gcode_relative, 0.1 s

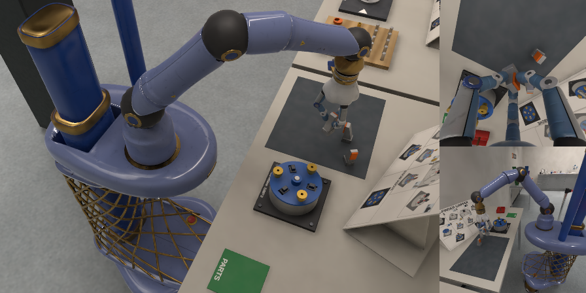R 504 246 975, 1 -1 -100, 100 3 1, 16, tips 0 -17 146, 13 7 145, -14 9 145. Base. Camera 550 -569 1817, -27 56 -78, 91 42 -2

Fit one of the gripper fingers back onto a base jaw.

G91 G1 X-4.8 Y-24.6 Z6.2 A-0.3 B0.1 C-0.2 S1.4
